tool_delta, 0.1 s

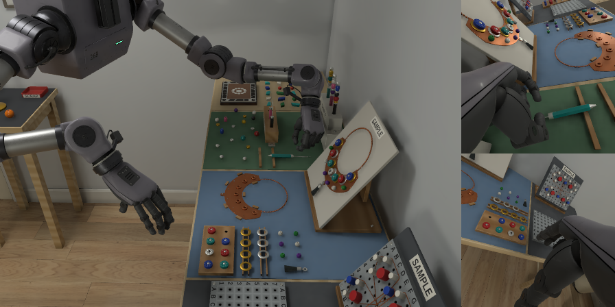R -200 628 702, 0 100 0, 93 0 -38, 96, tips 15 -12 123, 26 105 124, 5 106 125, -16 106 122, -40 102 103. L 208 736 1142, -34 94 -5, -27 -4 96, 9, tips 15 -30 108, 22 -63 110, 5 -43 74, -11 -40 66, -27 -38 59. Base. Camera 777, -1 55 83, 100 1 0

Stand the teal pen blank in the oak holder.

R500500500 L499500513500500500501t500501500i499501500m500500499r500500500l500500500 B500500500
